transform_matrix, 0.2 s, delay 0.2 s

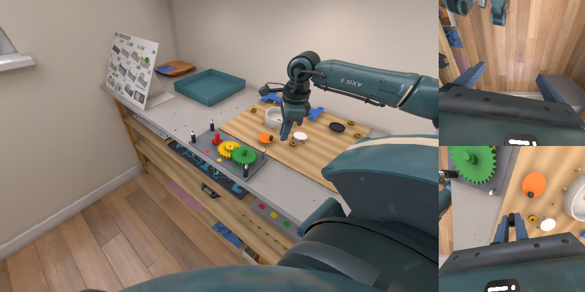R 348 -486 97, 0 -1 -100, 71 -71 1, 14. L 289 269 150, 0 0 -100, 0 100 0, 110. Base. Head -36 42. Camera 97 -49 457, 60 -44 -67, -59 -81 0
right matrix: 0.706 0.709 0.000 0.348 0.709 -0.706 -0.008 -0.486 -0.006 0.006 -1.000 0.097; gripper: 0.014
left matrix: -1.000 0.000 0.000 0.289 0.000 1.000 0.000 0.269 0.000 0.000 -1.000 0.150; gripper: 0.110
base: 0.000 0.000 0.000
head: -0.629 0.730

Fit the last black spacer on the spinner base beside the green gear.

right matrix: 0.706 0.709 0.001 0.362 0.709 -0.706 -0.002 -0.426 -0.001 0.002 -1.000 0.089; gripper: 0.000
